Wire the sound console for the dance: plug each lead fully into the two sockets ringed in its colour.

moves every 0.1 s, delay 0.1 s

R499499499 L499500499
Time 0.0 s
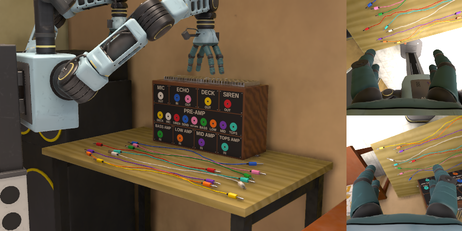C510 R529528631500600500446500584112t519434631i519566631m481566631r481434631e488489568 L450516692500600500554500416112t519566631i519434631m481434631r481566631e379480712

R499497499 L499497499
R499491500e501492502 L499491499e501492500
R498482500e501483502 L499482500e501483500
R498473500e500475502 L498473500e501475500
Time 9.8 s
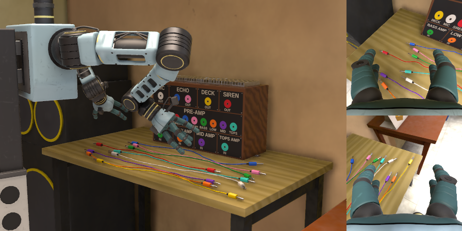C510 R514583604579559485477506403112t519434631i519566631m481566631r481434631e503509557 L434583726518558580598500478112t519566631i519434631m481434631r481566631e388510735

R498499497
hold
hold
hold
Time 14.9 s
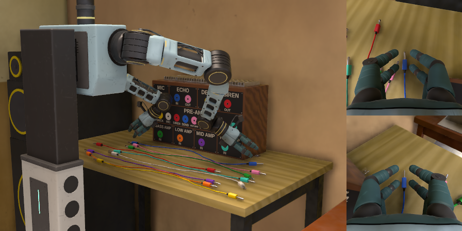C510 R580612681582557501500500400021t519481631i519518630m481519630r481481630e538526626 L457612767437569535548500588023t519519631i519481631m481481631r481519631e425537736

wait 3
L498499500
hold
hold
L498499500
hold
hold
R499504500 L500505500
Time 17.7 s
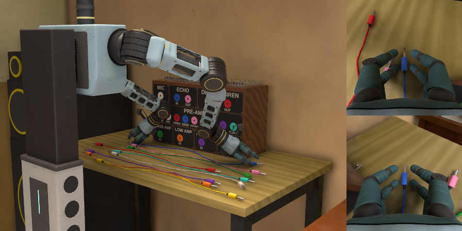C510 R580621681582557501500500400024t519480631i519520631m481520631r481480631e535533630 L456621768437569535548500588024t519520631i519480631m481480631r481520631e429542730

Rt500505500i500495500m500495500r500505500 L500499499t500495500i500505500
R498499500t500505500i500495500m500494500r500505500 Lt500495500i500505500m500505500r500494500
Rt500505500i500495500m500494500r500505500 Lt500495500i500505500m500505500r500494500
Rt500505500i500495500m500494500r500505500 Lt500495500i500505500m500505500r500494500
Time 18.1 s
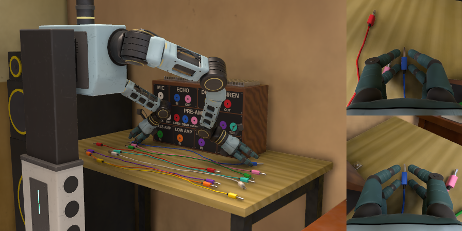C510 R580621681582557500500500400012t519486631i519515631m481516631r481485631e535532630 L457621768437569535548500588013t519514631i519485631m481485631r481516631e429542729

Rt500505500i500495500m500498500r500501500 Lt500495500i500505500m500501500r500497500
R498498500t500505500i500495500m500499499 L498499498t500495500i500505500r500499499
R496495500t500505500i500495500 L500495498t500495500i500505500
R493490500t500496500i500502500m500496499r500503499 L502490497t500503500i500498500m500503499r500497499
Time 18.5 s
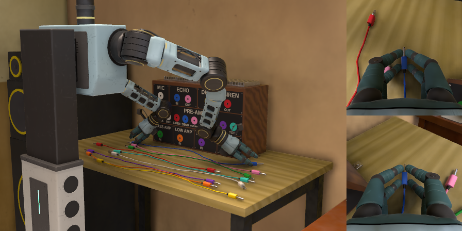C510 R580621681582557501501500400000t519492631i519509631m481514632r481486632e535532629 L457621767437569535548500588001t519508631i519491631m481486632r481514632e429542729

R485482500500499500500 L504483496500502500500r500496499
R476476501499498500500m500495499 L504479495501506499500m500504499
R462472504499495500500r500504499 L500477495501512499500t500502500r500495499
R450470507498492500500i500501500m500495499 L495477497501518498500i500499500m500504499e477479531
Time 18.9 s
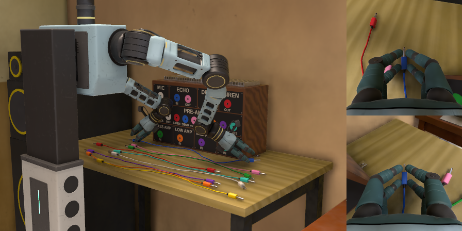C510 R576616682582558501502500400005t519489631i519510631m481514632r481486632e537529628 L459616766438569536550500586004t519510631i519490631m481486632r481514632e427539733

R441470509498490500500m500495498r500505498 L491478497501521498500m500505499r500495499e474477531
R439470512498488500500m500494498 L490478497501523498500r500495499
R440473518498487500500 L490478497501524498500m500506498r500494498
R443477526499485499500r500506498 L491478497501524498500
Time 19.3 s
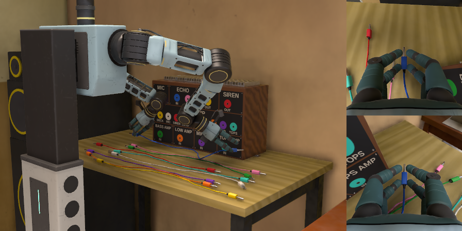C510 R558606685581558509512498401006t519488631i519511631m481513632r481487632e539525627 L457609766450570551569497572006t519511631i519489631m481487632r481513632e419532743

R446481536501483499500m500494498 L492478497501524498500m500506498
R449484542502482499500m500493498 L495478496500524498500r500493498
R450486546502481500500m500493497r500507498 L500477495500524498500m500507498r500493498
R451486547502480500500 L506475494499524498500m500507497r500493497
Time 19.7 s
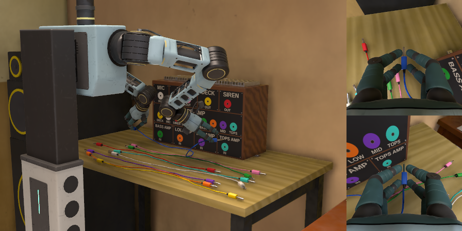C510 R539599696578557524531498405006t519488631i519511631m481513632r481487632e536523635 L455601765469570564587493550006t519511631i519489631m481487632r481513632e409524750

R451486547502480501500m500492497 L510474493499524499500r500493497
R451486546502480501500r500508497 L512473492500525499500m500508497r500492497
R451486546502480501500m500492497 L513473491500525499500r500492497
R452486547503480500500r500509497 L513472492499524499500m500508497
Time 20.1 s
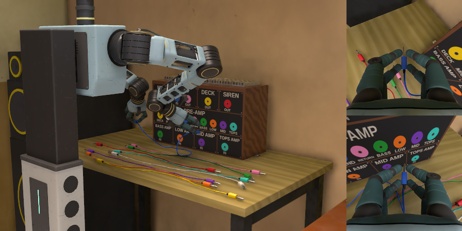C510 R522595712570557542552500414006t519488631i519511631m481513632r481487632e531523645 L459593763490571569597492523006t519511631i519489631m481487632r481513632e403517753

R456486547502481500500 L513472492499524499500r500491496
R463488546501483500500 L513473492499524499500m500509497
R477489542499487500500m500491496r500509496 L513473492499525499500
R490492536498491500500r500510496 L514473491499525499500m500509496r500491496
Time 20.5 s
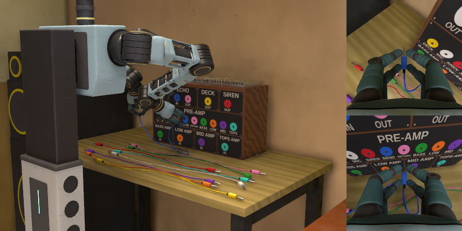C510 R507590729559556558569501428006t519488631i519511631m481513632r481487632e524521654 L464584761511572569599491494006t519511631i519489631m481487632r481513631e397510755

R500494524 L514472491499525499500m500510496
R503497513m500490496r500510496 L514472491499525499500e478481500
R503498505 L514472491499525499500m500510496r500490496
L514473491499524499500
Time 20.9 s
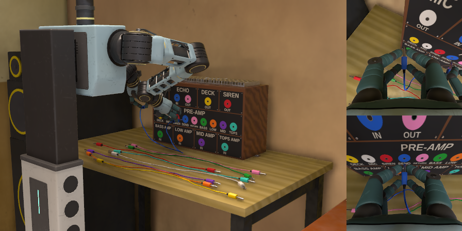C510 R504588739555557561574500433006t519488631i519511631m481513631r481487631e521520658 L469575758531573561593490466006t519511631i519489631m481487631r481513631e389504755

R501500499m500489496r500511496 L514473491498524499500m500511496
L513475492498522499500
L510480493499518499500r500489496e485486497
Rm500488496 L506487495499512499500e493483496
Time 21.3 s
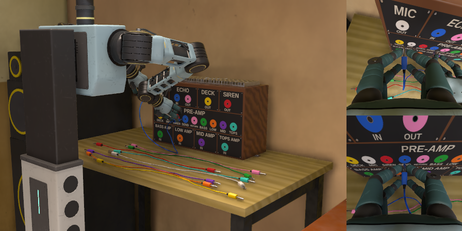C510 R505588740555557561574500433006t519488631i519511631m481513631r481487631e521520658 L474566755547573549580488441006t519511631i519489631m481487631r481513631e382499755

Rr500512496 L503493496m500512496
Rm500488495r500512495 L502496498500503500500
Rm500488495 Lm500512495r500488495
Rm500487495 L500499499
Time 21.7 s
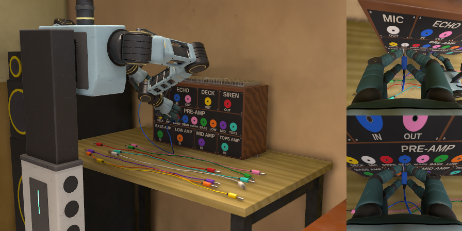C510 R505588740555557561574500433006t519488631i519511631m481513632r481487632e521520658 L476562754552573543573487433006t519511631i519489631m481488632r481513631e380495754

hold
Lm500512495r500487495
Rr500513495
Rm500486494r500513494
R501499498 L501499498m500513494
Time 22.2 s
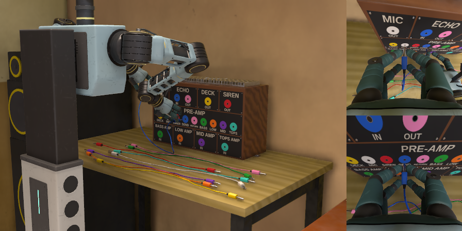C510 R505588740555557561574500433006t519488631i519511631m481513632r481488632e521520658 L476562754553573543573487433006t519511631i519489631m481488632r481513631e379495754

L501500497r500486495
hold
Rr500514494
R500500498m500485494 L500499499r500485494
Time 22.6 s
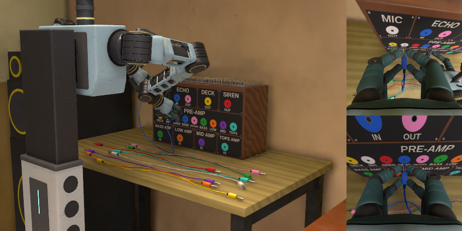C510 R505588740555557561574500433006t519488631i519511631m481513632r481488631e521520658 L476563754553573543573487433006t519511631i519489631m481488631r481513632e380495754

Lm500514494
Rm500485493
hold
R501499500 L500499498
R502500501500499500500m500484493r500515494 Lr500485493
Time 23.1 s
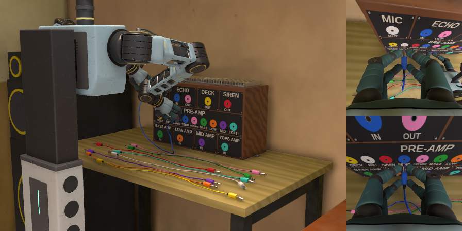C510 R505588739555557561574500433006t519488631i519511631m481512631r481488631e521520657 L476562754553573543573487433006t519511631i519489631m481488631r481512632e380495754

R504500504 Lm500515493
R507501506 Lr500484493
R508500507r500515493
R509500508501500499500r500516493
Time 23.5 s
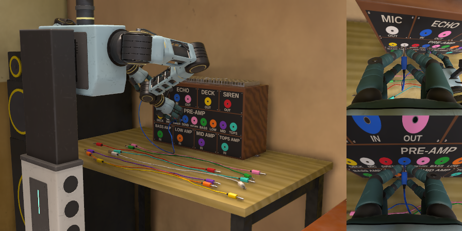C510 R506589741554557561575500434006t519488631i519511631m481512631r481488631e521520658 L476562754553573543573487433006t519511631i519489631m481488631r481512631e380495754

R508499508503500497500 Lr500484493
R509499508506500494500 Lm500516493
R507499507508500493500m500483492
R505499505507500494500
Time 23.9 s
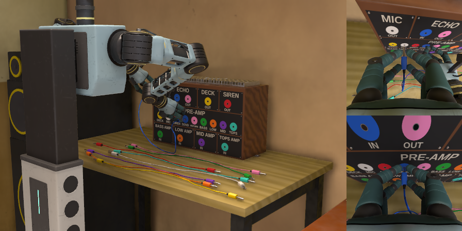C510 R509589745556553563575499434006t519488631i519511631m481512631r481488631e520521658 L476562754553573543573487433006t519511631i519489631m481488631r481512631e380494754

R504499503r500517493
Lm500517492r500484492
Rm500483492 Lr500483492
R502500500501500500500r500517492
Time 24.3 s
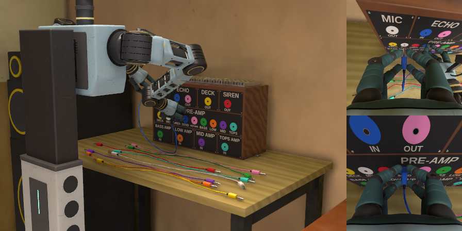C510 R510588746558548566575500434006t519488631i519511631m481512631r481488631e519522659 L476562754553573543573487433006t519511631i519489631m481488631r481512631e380495754

hold
hold
R503500502503500497500m500482492r500518492 Lm500518492
R505500503506500495500
R507501506510500491500 Lr500483492
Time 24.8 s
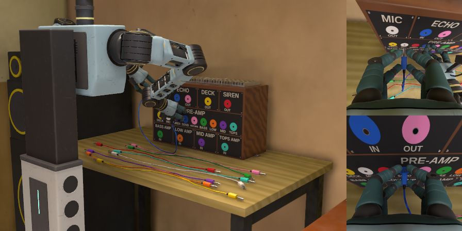C510 R510588746559546567575500434006t519488631i519511631m481512631r481488631e519522659 L476562754553573543573487433006t519511631i519489631m481488631r481512631e380495754

R509501508513500488500
R509502509513500488500
R507502507511500491500
R506502506507500494500r500518492 Lm500519492r500482492
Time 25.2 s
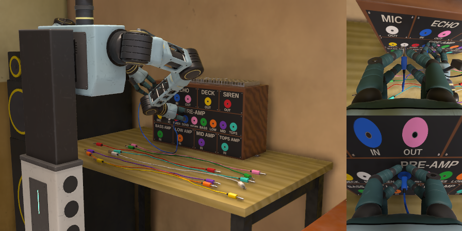C510 R512588747563530572575500434006t519488631i519511631m481512631r481488631e516526660 L476562754553573543573487433006t519511631i519489631m481488631r481512631e380495754

R506501505m500481492 Lm500519491
Lr500482491
hold
Ri500501500
Rm500480492r500518493 Lm500520491
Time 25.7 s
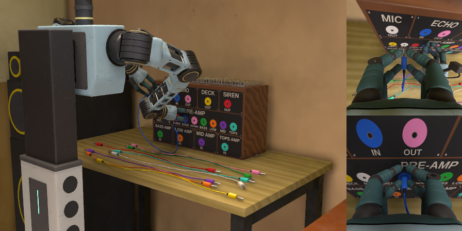C510 R512588748564525573575500434006t518489631i519511631m481512631r481488631e515528661 L476562753553573543573487433006t519511631i519489631m481488631r481512631e380495754

hold
Lm500520490
Lr500481491
Rm500479491
Rr500518492 Lm500520490
R505500504t500505500i500496500m500493497r500506498
R504500503m500498499r500502499 Lm500521490
R503500501t500492500i500508500m500504499r500495500
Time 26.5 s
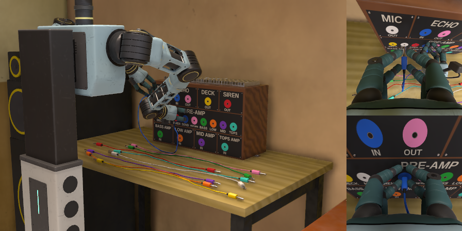C510 R512588748564525573575500434005t518489631i519511631m481513631r481488631e515528661 L476562753553573543573487433006t519511631i519489631m481488631r481512631e380495754

R501499499t500488500i500510500r500494500
R500499497t500487500i500511500m500503499r500494499
R499498496t500489501i500511501m500502500r500497500
R498498496498500502500 Lr500480491
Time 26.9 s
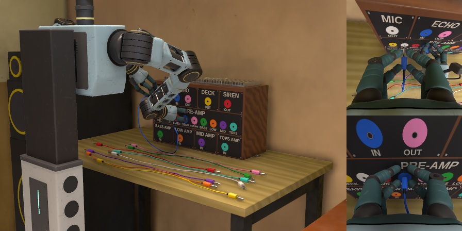C510 R512588748564524573575500434017t518483630i519516630m481516631r481483631e515528661 L476563754553573543573487433006t519511631i519489631m481488631r481512631e380495754

R496498494494500505500t500502499i500496499m500496499r500505499
R494498492490500509500t500514496i500479493m500483493r500518493
R492499490486500513500t500503500i500498500m500501500r500500501 Lm500522489r500480490
R492500490486500513500t500504499i500493498m500492498r500509497
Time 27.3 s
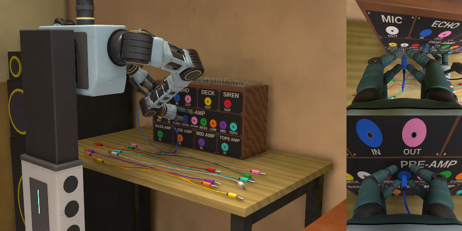C510 R512588747564529572575500434023t518480630i519519630m481515630r481484630e517526660 L476562754553573543573487433006t519511631i519489631m481488631r481512631e380494754

R493500491488500512500t500496502i500508503m500505502r500495501
R496500494491500508500t500502501i500500502m500504502r500497501 Lr500479490
Ri500500502m500506502
R500499499t500503501
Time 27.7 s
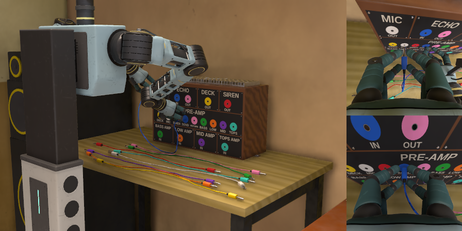C510 R509589744558548566575500434013t518484630i519513629m481513630r481488630e520522658 L476562754553573543573487433006t519511631i519489631m481488631r481512631e380495754

R501499500t500504500i500496500
R502499500t500504500i500496500
R502500501t500505500i500496500
R504500502501500500500t500504500i500496500 Lm500523489
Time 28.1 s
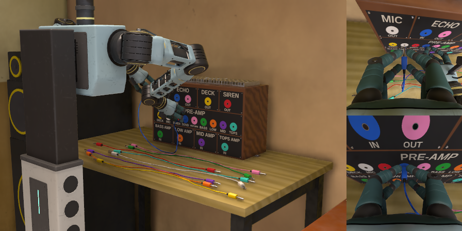C510 R509589744557551564575500434006t518489631i519511631m481517631r481484631e520522658 L476562754553573543573487433006t519511631i519489631m481488631r481512631e380495754

R505500504501500499500t500505500i500496500 Lr500478489
R506500506502500499500t500505500i500496500
R507500507t500506497i500491496m500489496r500511496 Lm500523488
R507500506502500499500t500502500i500497500m500496500r500503500
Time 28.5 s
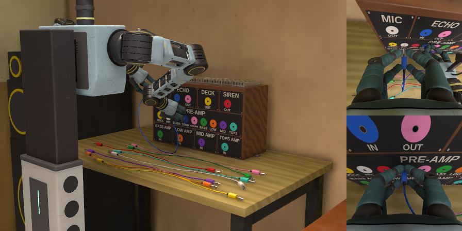C510 R511589746557550565575500434000t518493631i519507631m481517631r481484631e520522658 L476562754553573543573487433006t519511631i519489631m481488631r481512631e380494754

R505499504t500502500m500496501
R504499503t500502500i500496499m500498500r500501500
R505499503501500499500t500513493i500481490m500482492r500518492
Rt500523485i500467476m500467479r500533479
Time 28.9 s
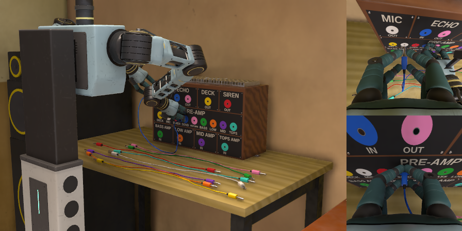C510 R512589747557549566575500434000t518494632i519506631m481514632r481486631e519523659 L476562753553573543573487433006t519511631i519489631m481488631r481512631e380495754

Rt501529478i500459464m500460468r500541468
Rt501528479m500461469r500540469 Lr500477489
Rt500527480i500460465 Lr500477488
Rm500462470 Lm500524488
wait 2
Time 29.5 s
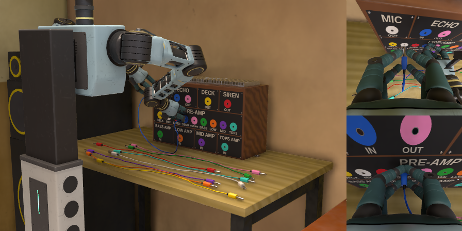C510 R512589747558548566575500434000t518496630i519505631m481511630r481488630e519523659 L476562754553573543573487433006t519511631i519489631m481488631r481512631e380495754

hold
Rt501523484i500465471m500466476r500535475 Lm500524487r500476488
Rt501518487i500470477m500471481r500530481
R503498503t500512491i500477483m500476486r500525486
R502498502t500497498i500496495m500491495r500509495
R501499500t500484501i500515501m500505500r500495500 Lr500476487
R500499498t500482502i500519502m500508501r500492501
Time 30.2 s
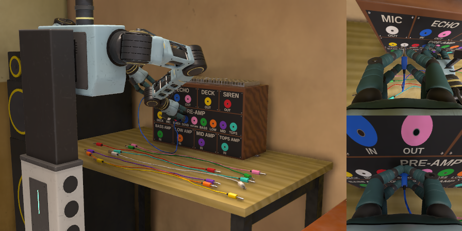C510 R512589747558548566575500434000t518494629i519505629m481512630r481488630e519523659 L476562754553573543573487433006t519511631i519489631m481488631r481512631e380495754

R498499496i500517503m500508502r500491502
R497498495500500500500t500492502i500512502
R493495490498501502500t500498501m500502501r500498501 Lr500475487
R487491484495501504500t500501500i500501500
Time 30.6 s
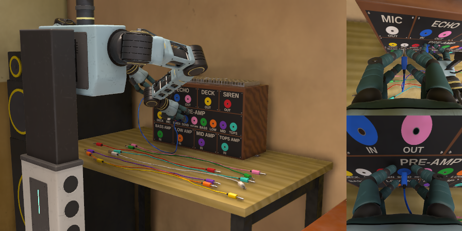C510 R512589747558548566575500434030t518476631i519523631m481520631r481479631e520523659 L476563754553573543573487433006t519511631i519489631m481488631r481512631e380495754

R478490474494505506500t500502500i500498500 Lm500525487
R471491465494510506500t500502500
R478495458496517504500t500502500 L501500497
R491500454498521502500 L504500495501499500500
